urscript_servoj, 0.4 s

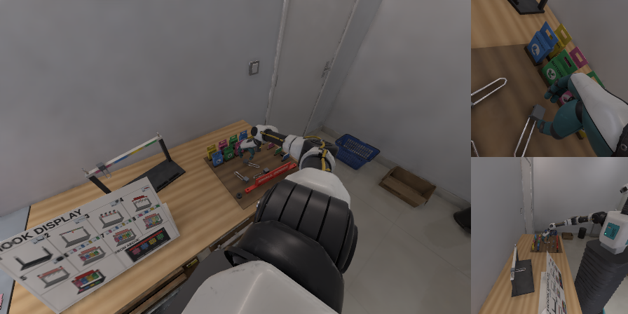R joints -9 66 68 98 -43 -46, 349 -638 64, 0 0 -100, 99 17 0, 41, tips 15 19 124, 23 75 125, 6 75 126, -10 40 66, -21 39 60. Torso joints 449. Base. Head -56 46. Camera 36 -74 732, 39 -57 -72, -82 -57 0
servoj([-0.1515, 1.1606, 1.1792, 1.7037, -0.7571, -0.7961])
rq_move(146)
set_thumb([0.015, 0.019, 0.124])
set_index([0.023, 0.075, 0.125])
set_middle([0.006, 0.075, 0.126])
set_ring([-0.010, 0.040, 0.066])
set_little([-0.021, 0.039, 0.060])
set_torso([0.449])
set_base([0.000, 0.000, 0.0000])
set_head([-0.9696, 0.8022])

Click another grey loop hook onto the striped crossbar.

servoj([-0.0898, 1.0956, 1.1127, 1.6724, -0.7831, -0.8554])
rq_move(145)
set_middle([0.006, 0.076, 0.126])
set_ring([-0.010, 0.040, 0.065])
set_head([-0.9681, 0.8008])
